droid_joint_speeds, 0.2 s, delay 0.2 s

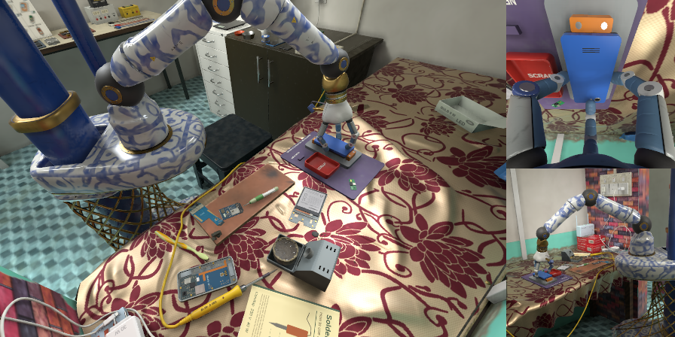R joints 5 54 12 76 -31 45 12, 669 -20 49, 18 -19 -97, 97 21 14, 60, tips 0 -42 146, 35 21 147, -27 15 146. Torso joints 455. Base. Camera 385 -590 541, 0 71 -71, 100 -6 -6

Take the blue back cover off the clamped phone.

[0.01, -0.04, 0.01, 0.09, -0.04, -0.08, -0.06, 0.83, 0.000, 0.036, -0.027, -0.031, -0.029, -0.035, 0.020, -0.012, -0.006, 0.000, 0.000, 0.000, 0.00]
